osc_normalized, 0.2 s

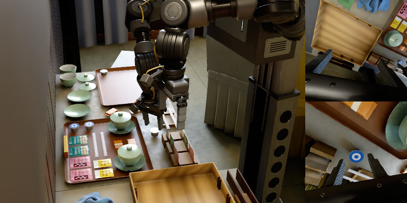R 446 -9 53, -15 -9 -98, 55 -84 0, 54. L 564 387 345, 0 0 -100, 0 -100 0, 110. Base. Camera 1005 1289 949, -34 -80 -49, -92 39 0

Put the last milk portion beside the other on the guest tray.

[-0.007, -0.010, -0.077, 0.000, 0.000, 0.000, 0.12, 0.000, 0.000, 0.000, 0.000, 0.000, 0.000, -1.00, 0.000, 0.000, 0.000]
